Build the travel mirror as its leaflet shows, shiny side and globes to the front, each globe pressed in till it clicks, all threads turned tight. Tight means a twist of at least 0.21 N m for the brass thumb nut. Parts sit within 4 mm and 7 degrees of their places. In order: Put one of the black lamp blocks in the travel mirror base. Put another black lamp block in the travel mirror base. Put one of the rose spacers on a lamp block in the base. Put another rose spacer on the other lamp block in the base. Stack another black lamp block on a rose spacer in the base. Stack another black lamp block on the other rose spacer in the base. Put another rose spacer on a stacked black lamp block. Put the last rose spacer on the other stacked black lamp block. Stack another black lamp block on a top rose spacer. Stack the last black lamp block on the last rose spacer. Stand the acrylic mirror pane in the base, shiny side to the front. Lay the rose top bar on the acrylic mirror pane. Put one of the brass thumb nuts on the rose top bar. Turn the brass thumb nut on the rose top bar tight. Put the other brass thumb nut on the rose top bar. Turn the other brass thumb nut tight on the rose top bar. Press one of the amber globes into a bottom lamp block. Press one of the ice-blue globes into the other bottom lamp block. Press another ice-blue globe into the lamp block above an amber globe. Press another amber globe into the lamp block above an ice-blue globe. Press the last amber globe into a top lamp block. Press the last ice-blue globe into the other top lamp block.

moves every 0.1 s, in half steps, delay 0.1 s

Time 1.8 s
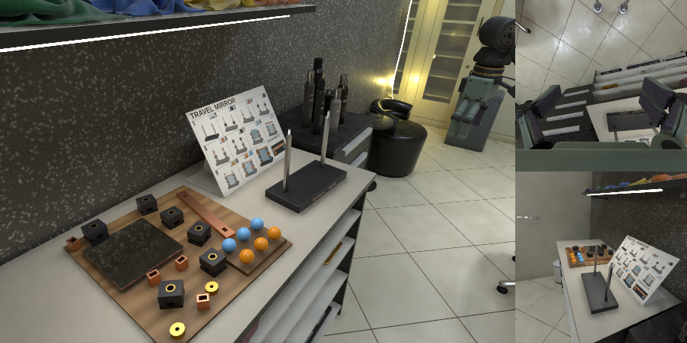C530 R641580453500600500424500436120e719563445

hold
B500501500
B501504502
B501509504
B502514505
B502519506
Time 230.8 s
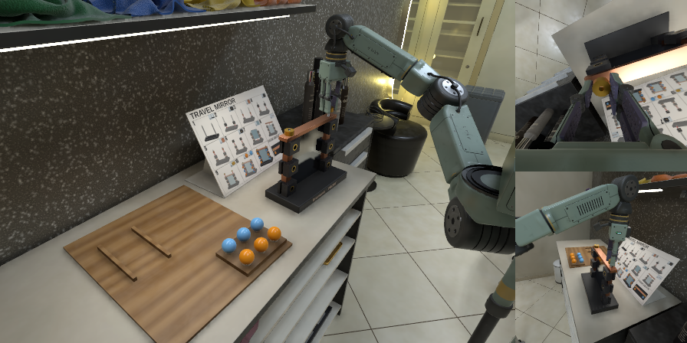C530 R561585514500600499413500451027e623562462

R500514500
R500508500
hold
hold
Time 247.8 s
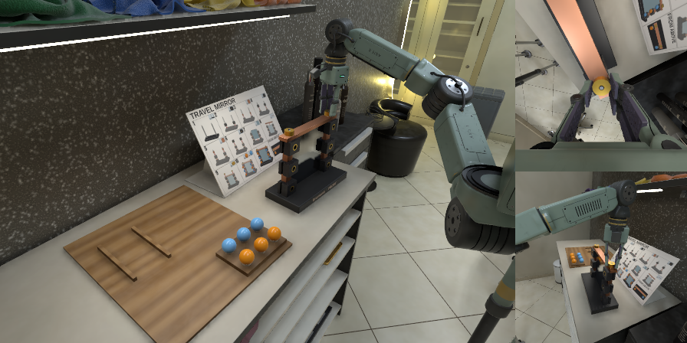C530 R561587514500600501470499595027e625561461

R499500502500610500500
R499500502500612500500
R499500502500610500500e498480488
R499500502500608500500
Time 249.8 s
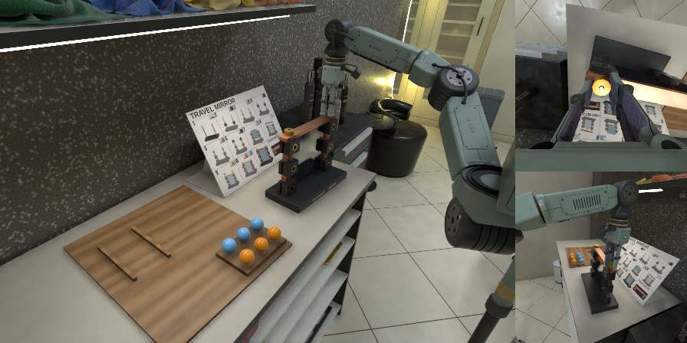C530 R561587515500600499450499413027e624553457

hold
R500500500500500500511
hold
hold
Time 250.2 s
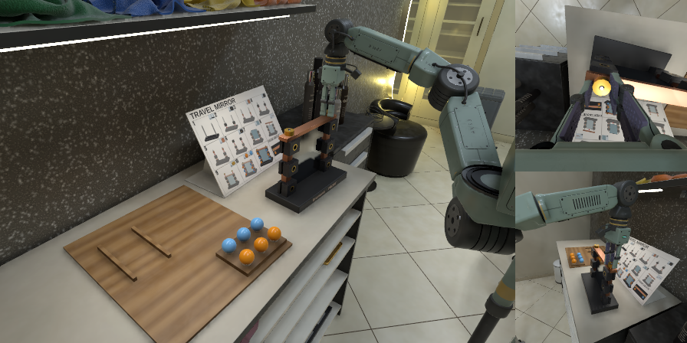C530 R561587515500600499449499414031e625553456

R500500500
R500500500498492499500
R500500500498454499500
R499500502500414500500
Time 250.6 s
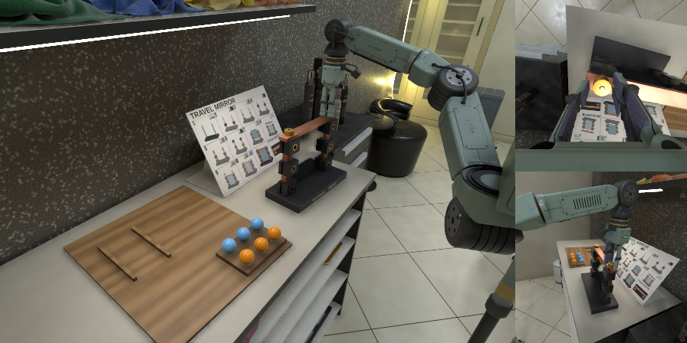C530 R561587515500600498455499411038e624553457

R499500502500396500500
R500500500500392500500
R500502500500392500500
R500502500499392502500
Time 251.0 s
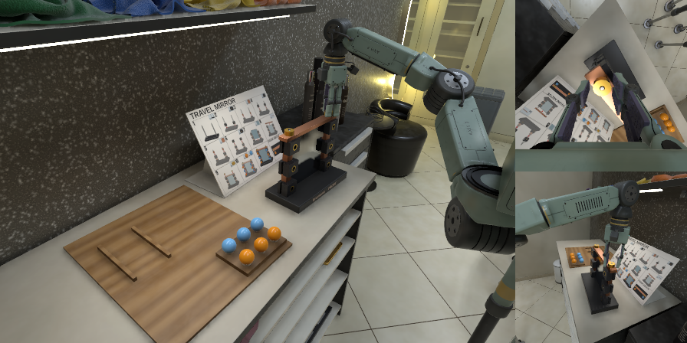C530 R561587515501600499532499405038e624556459

R498500499499392502500
R500500500500392500500
R500500500500394500500
R500500500500394500500
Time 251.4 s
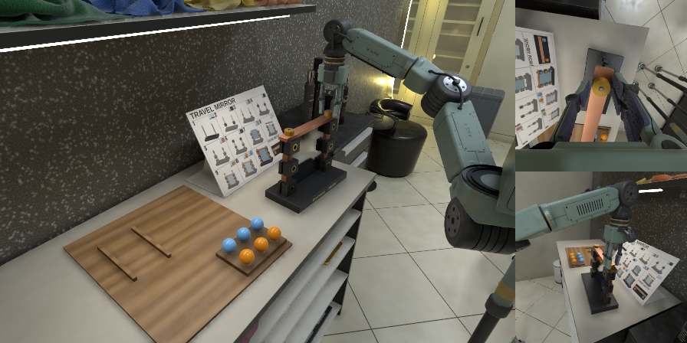C530 R561588515501600499591498458038e624559460

R500500500500392500500
R498500499499392502500
R498500499499392502500
R500500500500390500500
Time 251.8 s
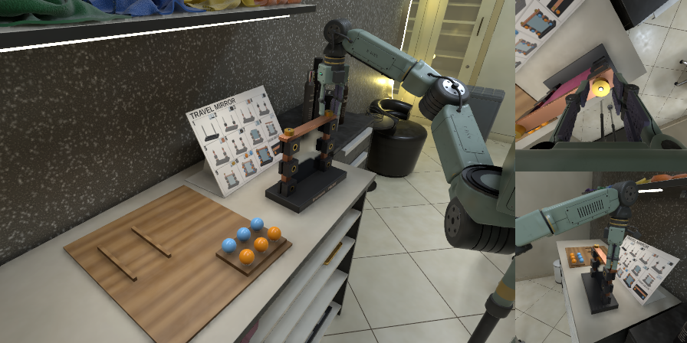C530 R561587515501600500592499539038e624562462

R500500500500392500500
R501500498500394500500
R501500498500392500500
R500500500500392500500
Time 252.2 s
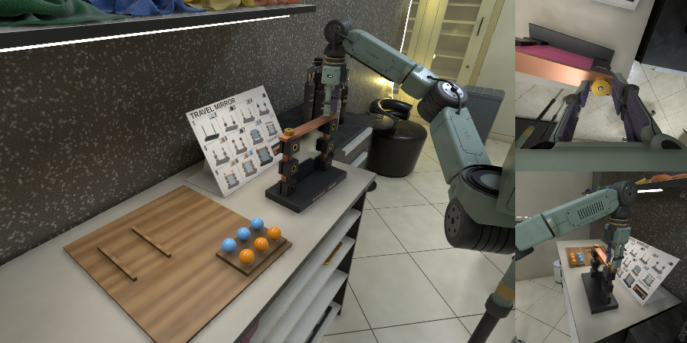C530 R561587515501600501534499594038e624564463

R500502500499392502500
R500500500499390502500
R502500501500392500500
R500500500500392500500e500500500
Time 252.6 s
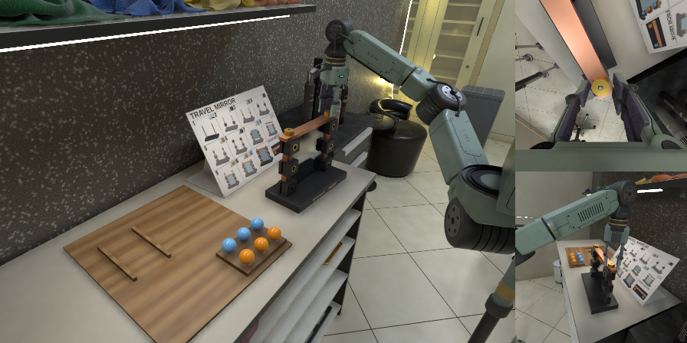C530 R561587515499600500455499589038e624567464

R500500500500390500500
R500500500500390500500e499496497
R500500500500392500500
R500500500500390500500e499496497
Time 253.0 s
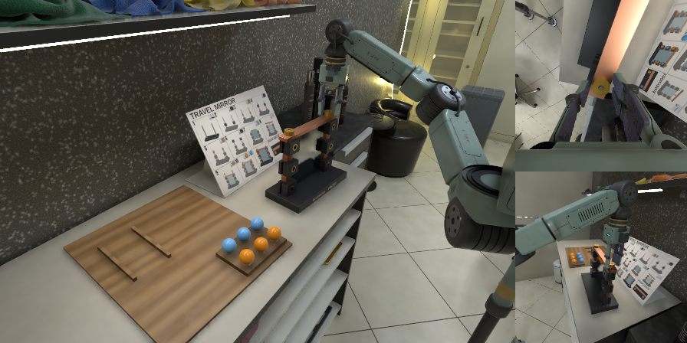C530 R561588515499600500404499527038e624567464

R500500500500394500500
R502500501500398500500e498496499
R500500500500438500500
R500500500500478500500
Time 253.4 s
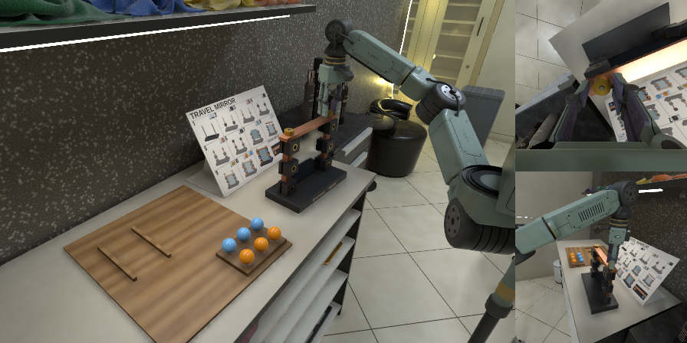C530 R561588515500600499411499454038e624566464

hold
hold
R500500500500502500474
hold
hold
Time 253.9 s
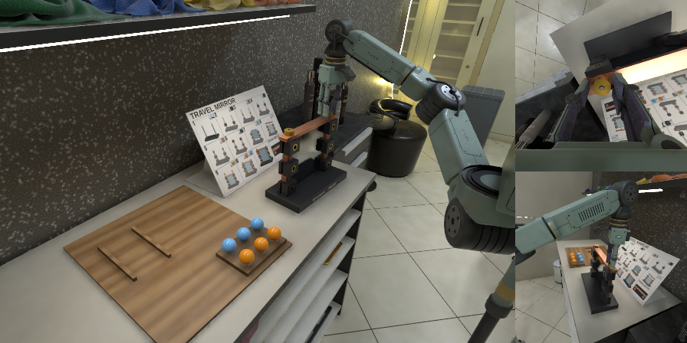C530 R561587515500600499413499451038e624566464

hold
hold
hold
hold
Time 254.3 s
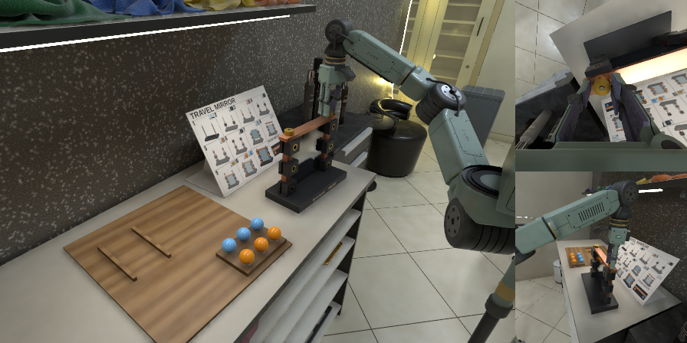C530 R561587515500600499413499451030e624566464

hold
hold
hold
R500500500500506500500
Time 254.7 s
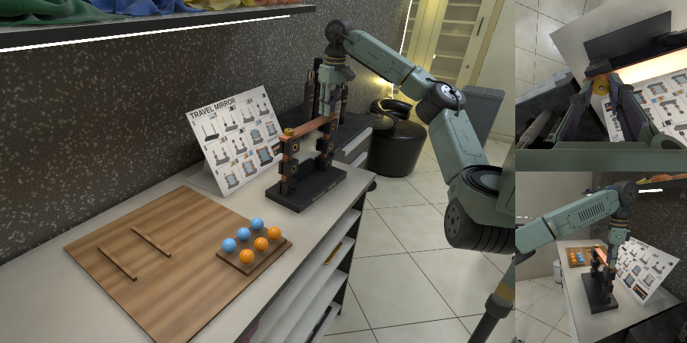C530 R561587515500600499413499451027e624566464

R501500498500546500500
R501500498500588500500
R501500498500606500500
R499500497500608500500
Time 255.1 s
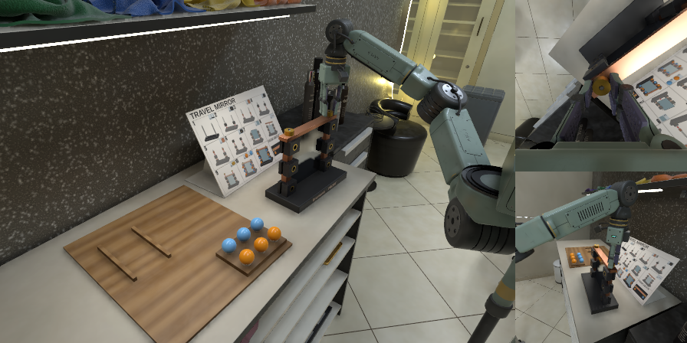C530 R561588515499600499400499492027e624565463

R499500497500610500500
R498500499500610500500
R498500499500612500500
R498500499501608498500
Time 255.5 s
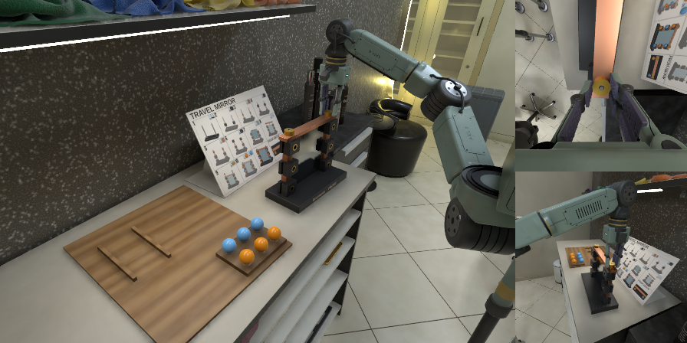C530 R561588514499600500428499569027e626563462

R498500499499608497500
R497500501500608500500
R497500501500610500500
R499500502500610500500
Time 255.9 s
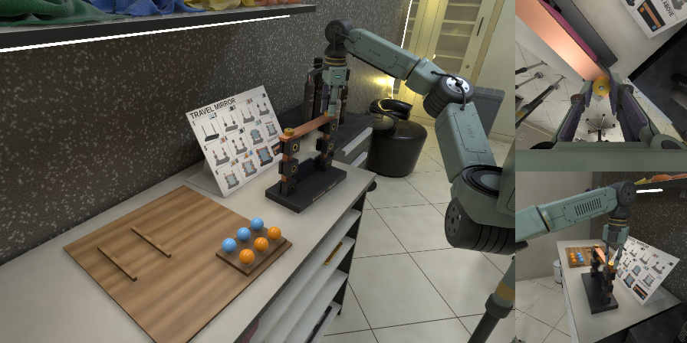C530 R561588514500600501501499600027e626560460

R499500502500608500500
R499500502500610500500
R499500502500612500500
R499500502500608500500e497492497
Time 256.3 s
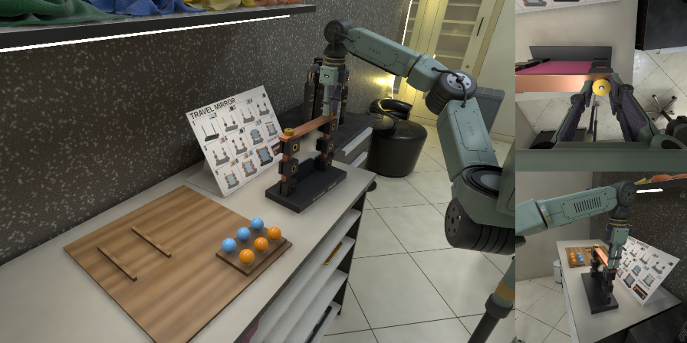C530 R561588514501600500575499566027e625557459

R501500503500608500500
R501500503501608498500
R501500503501608498500e495504502
R501500503501610498500
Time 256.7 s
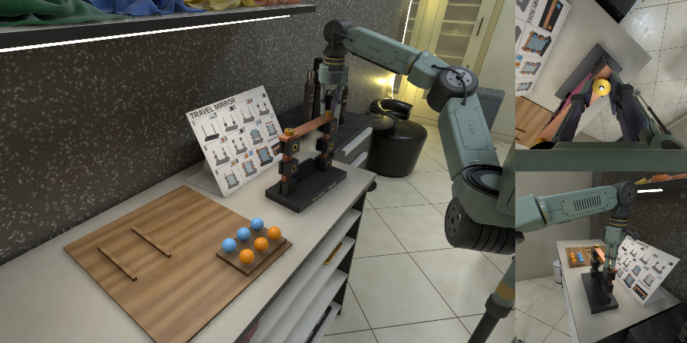C530 R561588514501600500600499490027e625554457

R501500503501608498500
R502500501499610497500e497504503
R502500501499610497500
R502500501498612499500e497500501
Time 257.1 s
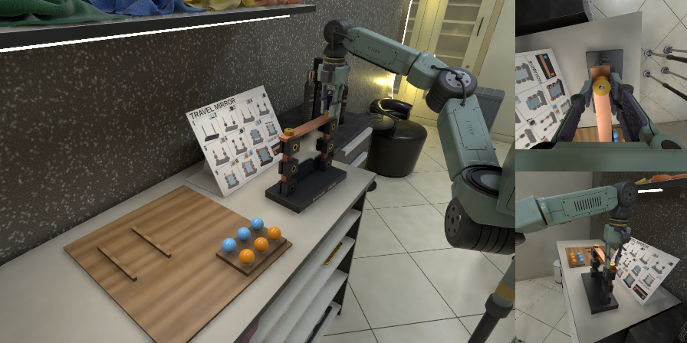C530 R561588514501600499560499420027e624555458

R502500501498610499500e498506504
R503500499499612497500
R503500499498610499500
R503500499498594499500
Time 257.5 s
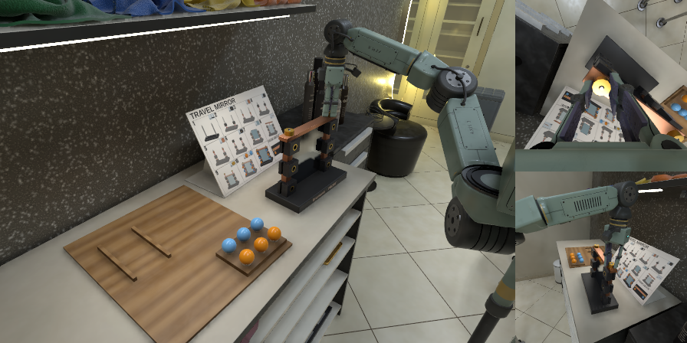C530 R561588515500600499481499402027e625555458

R502500501498552499500
hold
R501500498498502499500
hold
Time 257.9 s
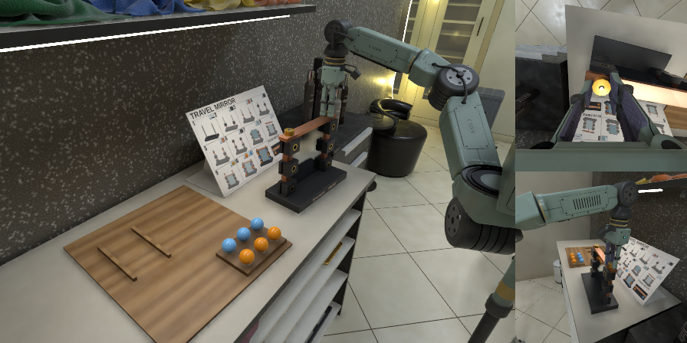C530 R561588515500600499450499414027e624553456

hold
R503500499498500499511
hold
R500500500
hold
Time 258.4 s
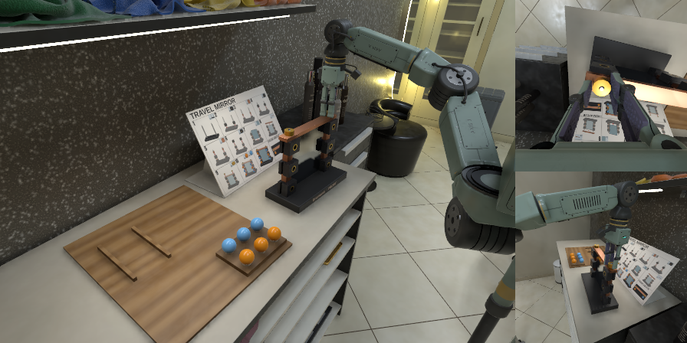C530 R561588514500600499449499414034e624553456

R498500499500492500500
R500500500500456500500
R500500500500416500500
R500500500499396502500
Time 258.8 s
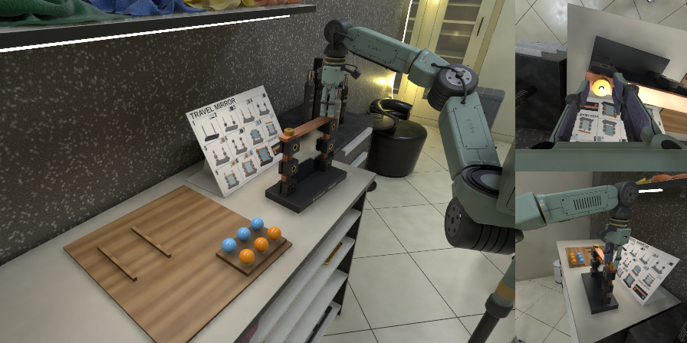C530 R561588515501600498462499408038e624553457

R500500500499392502500
R499500502500394500500
R499500502500396500500
R500500500500394500500
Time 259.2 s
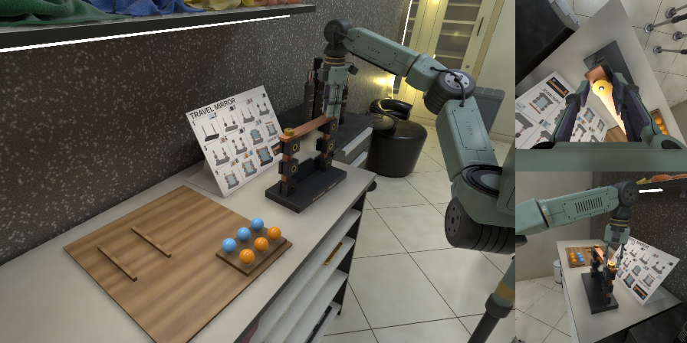C530 R561588515501600499539498408038e624557459

R500500500500394500500
R500500500500396500500
R500502500499392502500
R498500499499394502500
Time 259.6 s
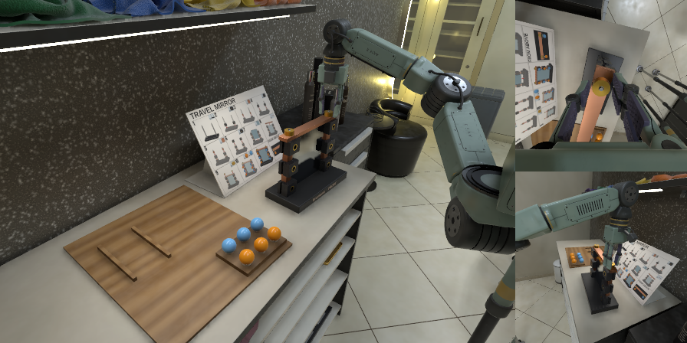C530 R561588515502600500594498465038e624560461

R500500500500394500500
R500500500500394500500
R500500500500396500500
R500500500500396500500
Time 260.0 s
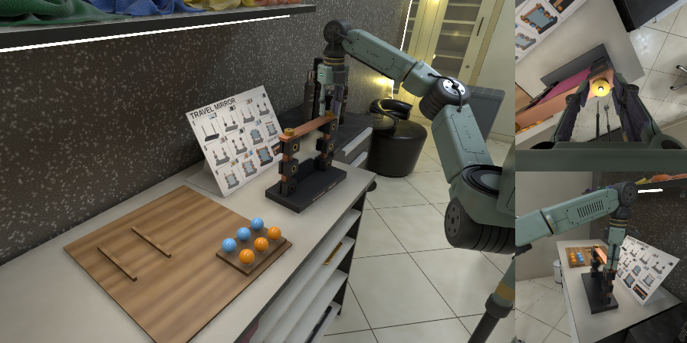C530 R561588515501600500590499544038e624562462

R500500500499392502500
R501500498499392502500
R501500498500394500500
R500500500500396500500
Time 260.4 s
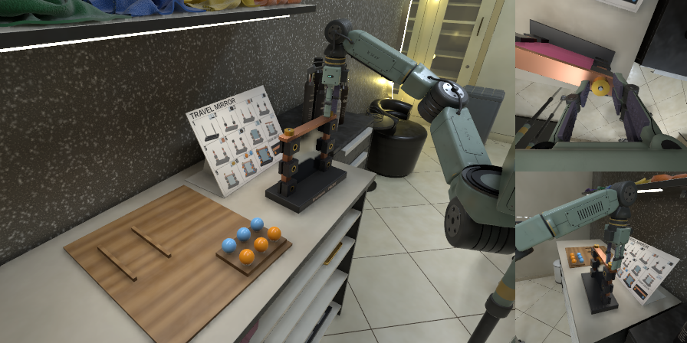C530 R561588515500600501531499595038e625565463

R498500499500394500500
R500500500500392500500
R500500500500394500500
R500502500500394500500e500500500
